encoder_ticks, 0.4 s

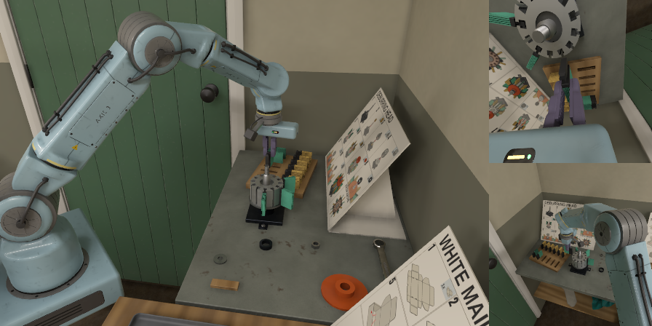R joints 16 39 16 82 -31 70 -51, 639 -62 161, 0 0 -100, -57 82 0, 9. Torso joints 480. Camera 63 -749 606, 52 71 -47, 81 -59 -1
2226,2497,2227,2981,1696,2849,1463,9,480

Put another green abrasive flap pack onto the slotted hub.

2260,2489,2251,3018,1686,2826,1361,0,480
